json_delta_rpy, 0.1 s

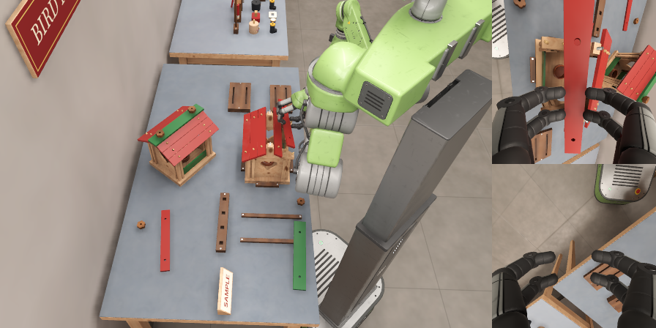R 471 -423 200, 0 0 -100, -10 99 0, 48, tips 18 -32 131, 18 32 131, -18 32 131, -18 -32 130. L 361 2 233, 30 39 -87, 54 68 49, 25, tips 18 22 130, 18 -19 130, -18 -19 130, -18 21 130. Base. Camera -270 803 1254, 45 -43 -78, -68 -73 1

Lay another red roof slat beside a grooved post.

{"left": {"position": {"x": -6.2, "y": -4.8, "z": -15.0}, "rotation": {"roll": 0.7, "pitch": -0.2, "yaw": -1.3}, "grip": 0.08}}
